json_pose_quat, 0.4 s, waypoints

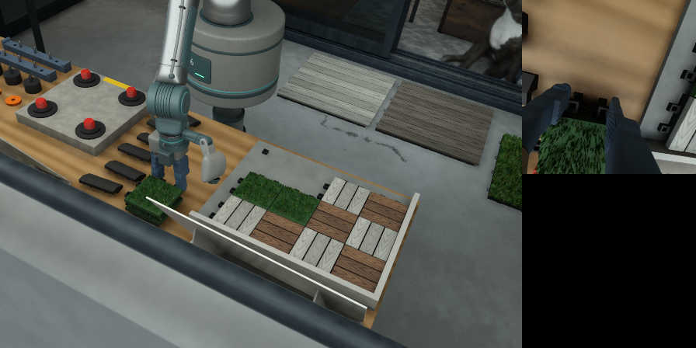R 536 399 38, -3 7 -100, -28 96 8, 55. Base. Camera 1064 1111 919, -55 -48 -68, -71 70 8
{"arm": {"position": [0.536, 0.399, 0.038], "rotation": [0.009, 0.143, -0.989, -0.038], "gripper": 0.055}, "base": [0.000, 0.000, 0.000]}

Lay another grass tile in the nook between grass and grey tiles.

{"arm": {"position": [0.537, 0.399, 0.044], "rotation": [0.014, 0.145, -0.988, -0.042], "gripper": 0.046}}
